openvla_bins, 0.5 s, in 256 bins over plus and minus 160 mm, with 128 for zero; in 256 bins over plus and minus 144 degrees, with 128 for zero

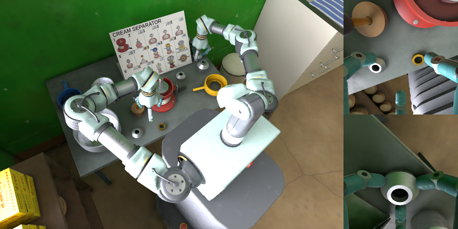R 163 -370 1405, -4 48 87, 66 67 -34, 49, tips 0 -34 136, 28 16 134, -28 16 134. L -101 -23 1066, -3 49 87, 82 -48 30, 81, tips 0 48 147, 42 -24 146, -42 -24 147. Base. Camera 1055, 3 -48 -88

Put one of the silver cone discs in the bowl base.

128 108 68 128 128 128 61 128 129 127 127 127 127 129 127 128 85 184 150 128 136 142 145 128 128 128 128 128 128 128 128 128 128 128 128
